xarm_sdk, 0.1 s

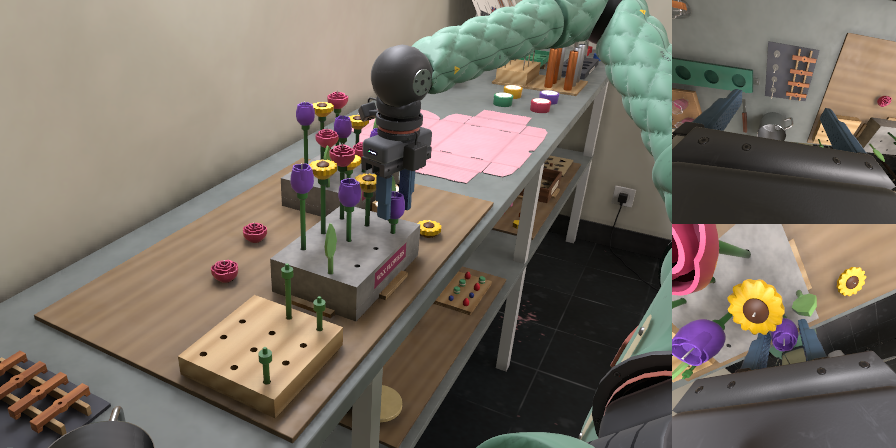R 544 -169 118, 0 0 -100, -18 -98 0, 40. L 766 418 280, 0 0 -100, 0 -100 0, 110. Camera 102 621 565, 51 -72 -47, -82 -58 0
right.set_servo_cartesian([544.4, -168.9, 117.7, -179.9, 0.1, -10.5])
right.set_gripper_position(308)
left.set_servo_cartesian([766.4, 417.8, 280.0, 180.0, 0.1, 0.0])
left.set_gripper_position(850)

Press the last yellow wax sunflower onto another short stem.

right.set_servo_cartesian([544.9, -169.5, 129.9, -179.9, 0.2, -10.5])
left.set_servo_cartesian([766.5, 417.8, 279.8, 180.0, 0.2, 0.0])
